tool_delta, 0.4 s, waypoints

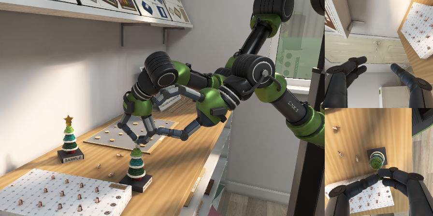R -64 314 755, 0 100 3, 90 2 -44, 2, tips 0 -10 128, 12 6 131, -12 13 132. L 6 173 569, -96 13 -26, 13 99 3, 53, tips 0 35 145, 12 -35 146, -12 -35 146. Base. Camera 1265, 1 26 96, 100 -4 0

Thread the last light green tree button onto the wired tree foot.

R510493500501503500498t500503498i500500500m500493497 L500500500500500500501t500500500i500500500m500500500 B500500500
